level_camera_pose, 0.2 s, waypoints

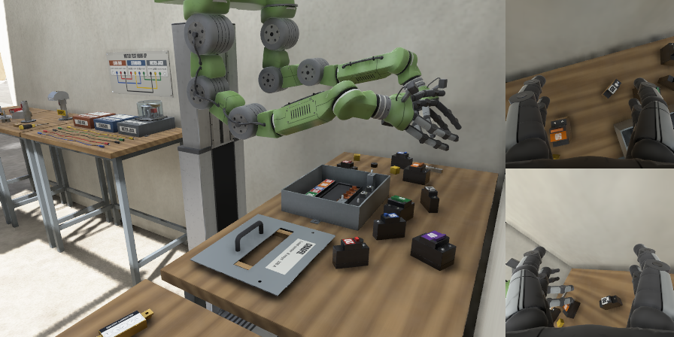R 466 195 910, 97 23 4, -10 60 -80, 126, tips 18 -74 147, 18 74 147, -18 74 147, -18 -74 147. L 557 274 1086, 36 80 -48, -81 0 -59, 126, tips 18 74 147, 18 -74 147, -18 -74 147, -18 74 147. Base. Camera 485, -1 32 95, 100 4 0
R617549477597523504490560420126t500500500i500500500m500500500r500500500 L639568522536580452419500441126t500500500i500500500m500500500r500500500 B500500500

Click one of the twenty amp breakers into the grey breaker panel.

R614557476590543504483543412126 L639569522
